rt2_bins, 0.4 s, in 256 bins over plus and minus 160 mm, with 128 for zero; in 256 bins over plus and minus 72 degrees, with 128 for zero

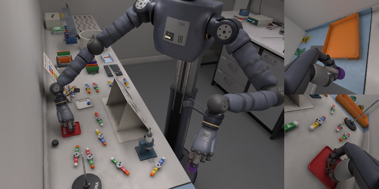R 550 -333 19, 1 0 -100, 34 94 0, 15, tips 15 31 124, 24 60 125, 6 62 125, -10 43 56, -22 42 51. L 503 350 237, 0 0 -100, -99 -17 -1, 10, tips 15 -33 124, 23 -57 125, 6 -58 125, -10 -43 56, -22 -42 51. Base. Camera 1081 496 902, -68 -47 -57, -60 80 6

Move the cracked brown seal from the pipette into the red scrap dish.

0 120 124 161 128 129 143 174 128 123 128 128 135 128 128 133 128 128 126 133 128 126 131 128 128 128 128 128 128 255 128 128 128 128 128 128 128 128 128 128 128 128 128 128 128 128 128 128
